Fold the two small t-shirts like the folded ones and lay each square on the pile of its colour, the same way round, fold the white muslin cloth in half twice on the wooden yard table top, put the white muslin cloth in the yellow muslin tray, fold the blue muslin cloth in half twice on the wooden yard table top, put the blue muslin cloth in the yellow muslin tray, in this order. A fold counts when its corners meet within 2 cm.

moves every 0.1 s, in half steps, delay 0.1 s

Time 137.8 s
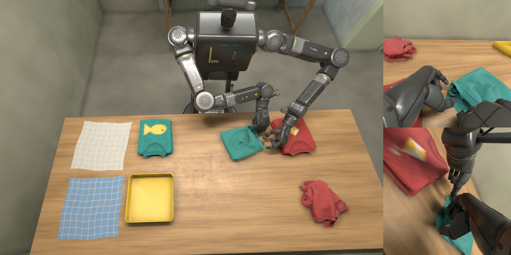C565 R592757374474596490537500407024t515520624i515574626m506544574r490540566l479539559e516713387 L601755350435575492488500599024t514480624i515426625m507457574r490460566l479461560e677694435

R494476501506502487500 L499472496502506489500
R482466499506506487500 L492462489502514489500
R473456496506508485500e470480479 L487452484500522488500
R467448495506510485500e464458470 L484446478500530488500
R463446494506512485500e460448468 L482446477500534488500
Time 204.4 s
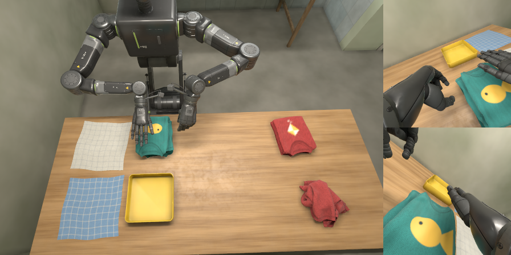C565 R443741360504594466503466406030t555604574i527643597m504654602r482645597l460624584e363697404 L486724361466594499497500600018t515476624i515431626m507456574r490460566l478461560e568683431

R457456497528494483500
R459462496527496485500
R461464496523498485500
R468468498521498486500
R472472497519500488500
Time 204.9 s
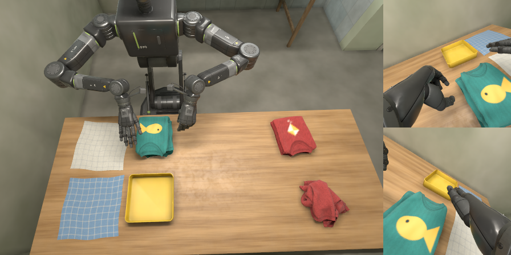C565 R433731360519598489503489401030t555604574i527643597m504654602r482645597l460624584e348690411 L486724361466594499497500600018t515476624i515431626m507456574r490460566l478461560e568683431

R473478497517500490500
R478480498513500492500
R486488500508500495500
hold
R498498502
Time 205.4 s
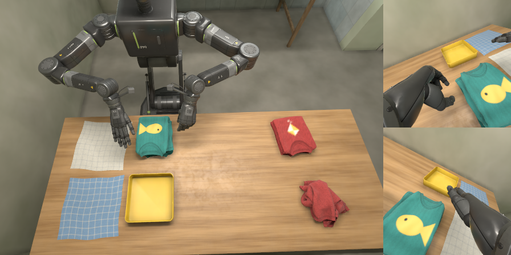C565 R429726360526597501503500400030t555604574i527643597m504654602r482645597l460624584e342687415 L486724361466594499497500600018t515476624i515431626m507456574r490460566l478461560e568683431

hold
hold
B501504500
B503510500
B506518500
B508525501
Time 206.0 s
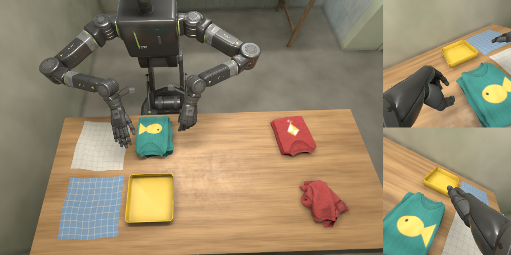C565 R430726359526596501503500400030t555604574i527643597m504654602r482645597l460624584e344687415 L488724361466594499497500600018t515476624i515431626m507456574r490460566l478461560e570683431

B510532501
B513538501
B515544500
B516549500
B517554501
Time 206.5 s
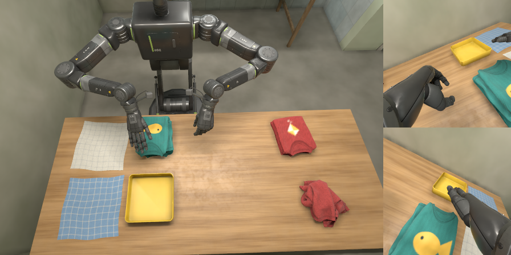C565 R451726353526597501503500400030t555604574i527643597m504654602r482645597l460624584e362687408 L509724355466594499497500600018t515476624i515431626m507456574r490460566l478461560e588684426

B519559501
B521562501
B521564501
B522567501
B522568501
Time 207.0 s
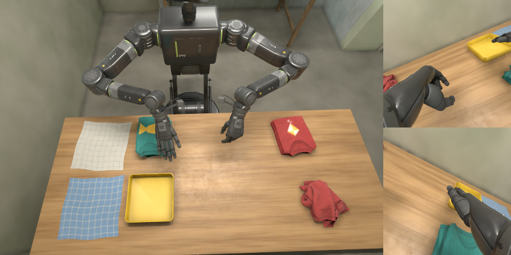C565 R485726343526597501503500400030t555604574i527643597m504654602r482645597l460624584e395687399 L543724345466594499497500600018t515476624i515431626m507456574r490460566l478461560e620683416

B522568501
B522566501
B522566501
B521564502
B519560501
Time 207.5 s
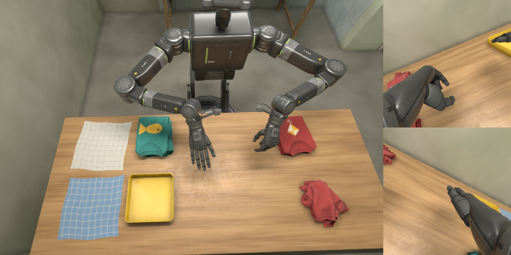C565 R522726332526597501504500400030t555604574i527643597m504654602r482645597l460624584e432687387 L580724334466594499497500600018t515476624i515431626m507456574r490460566l478461560e657683406

B518557501
B517552501
B516548501
B513541500
B511535501
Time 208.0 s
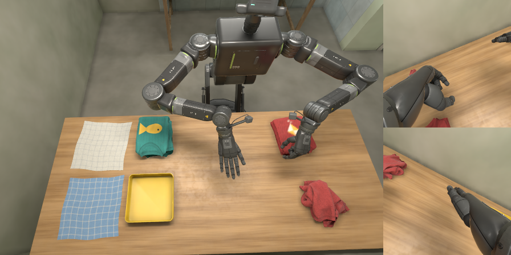C565 R552726323526597501504500400030t555604574i527643597m504654602r482645597l460624584e462687378 L610724326466594499496500600018t515476624i515431626m507456574r490460566l478461560e688683398

B510529501
L496496502 B508522500
B505515500
B502508500
hold
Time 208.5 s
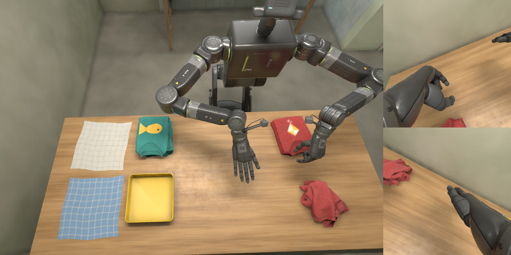C565 R565726320526597501504500400030t555604574i527643597m504654602r482645597l460624584e476687374 L623724322466594499496500600018t515476624i515431626m507456574r490460566l478461560e702683394

hold
hold
hold
hold
hold
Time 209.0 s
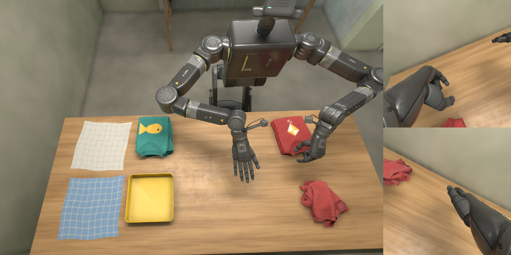C565 R565726320526597501504500400030t555604574i527643597m504654602r482645597l460624584e477687374 L622724322466594498496500600018t515476624i515431626m507456574r490460566l478461560e703683394

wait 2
Rt501500500l500501499
Rt512491505i497495506m500493507r500497503
Rt523466522i494488513m499448524r501475517l501492508
Rt513436539i491473521m500405504r504424517l507453521
Rt477414545i491472519m502405464r507403480l516421501
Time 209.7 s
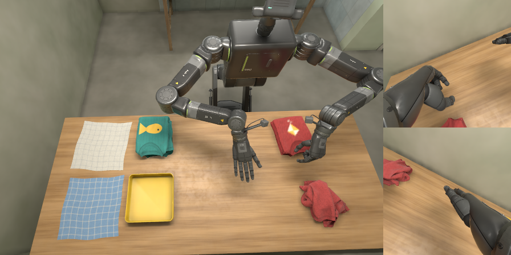C565 R565726320526597501504500400030t568594580i524638603m504638616r483638604l460623586e477687374 L622724322466594499496500600018t515476624i515431626m507456574r490460566l478461560e703683394

Rt439415529m503445452r506428451l517430469
Rt450447512i498489505m502485470r504471456l506461460
Rt469475499m500498492l505491475
Rt489490497m500500495r500499494l504500493
Rr500501496l502501495 E503500
